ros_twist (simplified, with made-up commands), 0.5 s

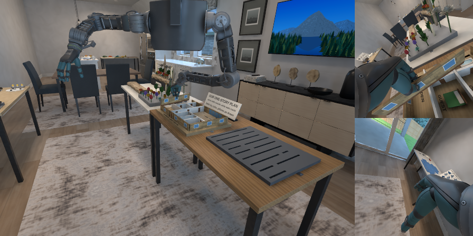R 391 -471 1207, 0 0 -100, 100 -1 0, 96, tips 15 -12 123, 21 106 124, 4 106 125, -13 107 122. L -213 -46 973, -3 -5 -100, 67 74 -6, 3, tips 17 -35 124, 25 -54 126, 7 -53 126, -10 -43 56. Base. Camera 1232 196 1366, -92 -14 -37, -16 99 2

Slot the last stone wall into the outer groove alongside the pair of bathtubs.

right_twist: {linear: {x: 0.000, y: 0.000, z: 0.000}, angular: {x: 0.00, y: 0.00, z: 0.00}}
right_gripper: {position: 0.096}
right_thumb: {thumb_x: 0.000, thumb_y: 0.000, thumb_z: 0.000}
right_index: {index_x: 0.000, index_y: 0.000, index_z: 0.000}
right_middle: {middle_x: 0.000, middle_y: 0.000, middle_z: 0.000}
right_ring: {ring_x: 0.000, ring_y: 0.000, ring_z: 0.000}
left_twist: {linear: {x: -0.216, y: -0.017, z: -0.007}, angular: {x: 0.01, y: 0.00, z: -0.34}}
left_gripper: {position: 0.000}
left_thumb: {thumb_x: 0.000, thumb_y: 0.000, thumb_z: 0.000}
left_index: {index_x: 0.000, index_y: 0.000, index_z: 0.000}
left_middle: {middle_x: 0.000, middle_y: 0.000, middle_z: 0.000}
left_ring: {ring_x: 0.000, ring_y: 0.000, ring_z: 0.000}
cmd_vel: {linear: {x: 0.000, y: 0.000}, angular: {z: 0.000}}
